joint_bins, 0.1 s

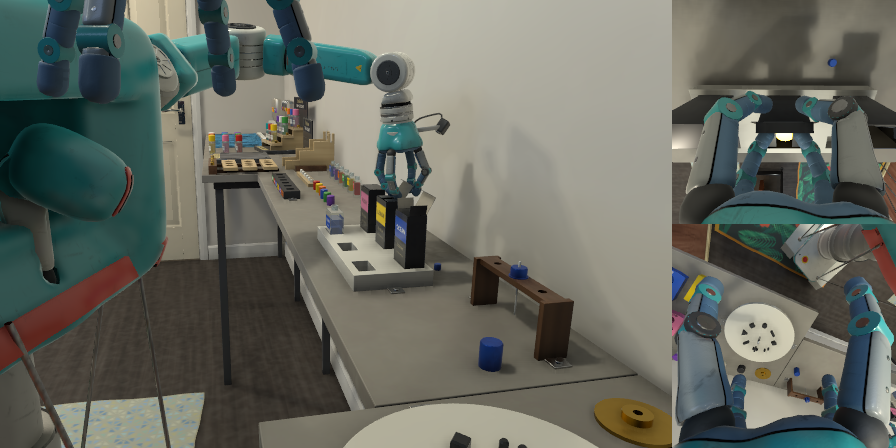R joints 104 56 -55 121 123 -102 5, 294 -140 324, 0 0 -100, 0 100 0, 126, tips 0 -73 123, 72 0 123, 0 72 123, -72 0 123. L joints 38 100 -43 98 -83 75 -12, 404 568 133, 12 4 -99, 91 -40 10, 34, tips 0 24 123, 24 0 123, 0 -23 123, -23 0 123. Torso joints 469. Base. Camera 424 -423 321, -14 96 -25, 99 15 1

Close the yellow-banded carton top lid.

128 128 128 128 128 128 128 255 128 128 128 128 128 128 128 128 128 128 128 128 127 130 128 131 129 126 129 69 128 128 128 128 128 128 128 128 128 128 128 128 128 128 128 128
